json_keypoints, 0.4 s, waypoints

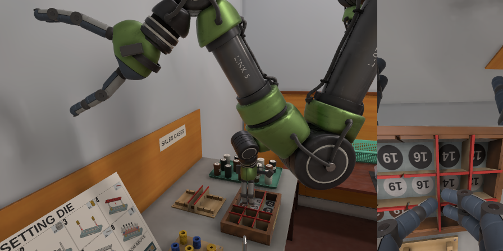R 378 -48 78, -6 13 -99, -5 99 14, 4, tips 0 -11 145, 12 10 146, -12 10 146. L 559 469 601, 88 46 -13, -11 -6 -99, 126, tips 0 75 145, 12 -74 147, -12 -74 147. Base. Camera 201 748 604, 44 -86 -28, -90 -44 -6
{"right": {"points": [385.2, -63.9, 196.4, 378.9, -60.0, 76.0, 377.8, -35.8, 79.3], "thumb": [0.0, -11.5, 144.6], "index": [11.5, 10.0, 145.7], "middle": [-11.5, 10.2, 145.7]}, "left": {"points": [453.5, 413.7, 616.0, 550.6, 464.6, 528.2, 567.2, 473.3, 673.1], "thumb": [0.0, 75.2, 145.4], "index": [11.5, -74.1, 146.5], "middle": [-11.5, -74.1, 146.5]}, "base": [0.0, 0.0, 0.000]}

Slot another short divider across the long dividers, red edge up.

{"right": {"points": [455.0, -72.1, 214.9, 452.9, -76.1, 94.1, 438.2, -52.0, 96.9], "thumb": [0.0, -13.3, 146.0], "index": [11.5, 12.5, 146.1], "middle": [-11.5, 12.4, 146.3]}, "left": {"points": [453.7, 413.6, 616.0, 550.7, 464.5, 528.1, 567.4, 473.2, 672.9]}, "base": [0.2, 0.2, 0.000]}
